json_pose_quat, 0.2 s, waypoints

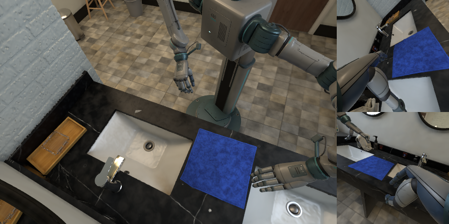R 373 116 938, -17 44 -88, 80 58 14, 31, tips 15 25 122, 21 70 123, 4 71 123, -12 71 119, -27 72 108. L 388 617 940, 5 6 -100, -86 51 -1, 93, tips 15 37 105, 22 -130 99, 4 -132 103, -12 -132 99, -32 -124 76. Camera 719 540 1643, -22 -46 -86, -83 56 -9
{"right": {"position": [0.373, 0.116, 0.938], "rotation": [0.179, -0.428, -0.870, -0.168], "gripper": 0.031, "thumb": [0.015, 0.025, 0.122], "index": [0.021, 0.070, 0.123], "middle": [0.004, 0.071, 0.123], "ring": [-0.012, 0.071, 0.119], "little": [-0.027, 0.072, 0.108]}, "left": {"position": [0.388, 0.617, 0.940], "rotation": [0.036, -0.493, 0.869, 0.013], "gripper": 0.093, "thumb": [0.015, 0.037, 0.105], "index": [0.022, -0.130, 0.099], "middle": [0.004, -0.132, 0.103], "ring": [-0.012, -0.132, 0.099], "little": [-0.032, -0.124, 0.076]}}

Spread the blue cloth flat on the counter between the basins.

{"right": {"thumb": [0.015, 0.024, 0.122], "middle": [0.004, 0.071, 0.122]}, "left": {"position": [0.353, 0.634, 0.943], "rotation": [0.009, -0.528, 0.849, 0.005], "thumb": [0.016, 0.037, 0.105]}}
